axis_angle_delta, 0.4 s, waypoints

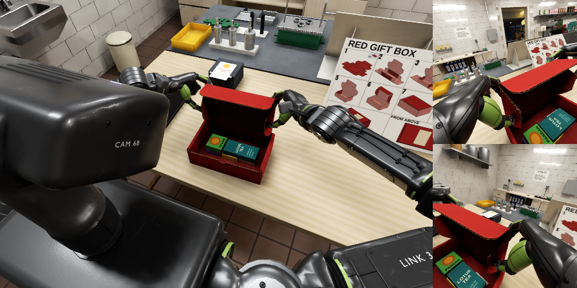R 524 -110 1028, 13 56 -82, 93 23 30, 51, tips 16 14 124, 24 80 126, 6 80 125, -10 40 66, -22 39 59. L 518 102 1026, 16 -55 -82, -94 18 -30, 51, tips 16 -15 125, 24 -81 125, 6 -81 125, -10 -40 66, -21 -39 60. Base. Camera -20 -199 1549, 57 29 -77, 40 -92 -5

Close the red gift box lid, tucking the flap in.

right position: -1.7 0.0 -0.8; rotation: 0.32 -0.94 0.07 8.5; gripper: 4.9; thumb: 0.0 0.2 0.0; index: 0.0 0.0 -0.1; middle: 0.0 0.0 0.0; ring: 0.0 0.0 0.1; little: 0.0 0.0 0.0
left position: -1.8 -0.1 -0.8; rotation: -0.27 -0.95 -0.17 8.4; gripper: 5.3; thumb: 0.0 0.2 -0.1; index: 0.0 0.0 0.0; middle: 0.0 0.1 -0.1; little: 0.0 0.0 0.0
base: 0.0 0.0 0.0
